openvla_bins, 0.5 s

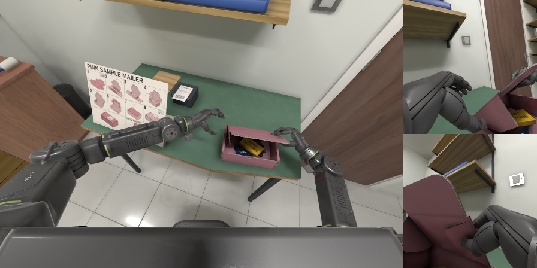R 294 4 624, -78 -13 61, 2 -98 -18, 1, tips 13 28 103, 18 42 105, 3 42 104, -10 42 101, -23 40 92. L 67 -37 621, 76 37 53, -44 90 0, 59, tips 13 -4 104, 18 -75 106, 3 -75 105, -10 -75 102, -23 -74 92. Base. Head 0 56. Camera 1439, 0 -56 -83

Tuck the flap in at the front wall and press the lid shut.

128 128 128 128 128 128 2 127 129 128 128 128 128 128 127 127 128 129 128 128 128 128 140 115 106 111 73 138 186 128 128 128 128 128 128 128 128 128 128 128 128 128 128 128 128 128 128 128 128
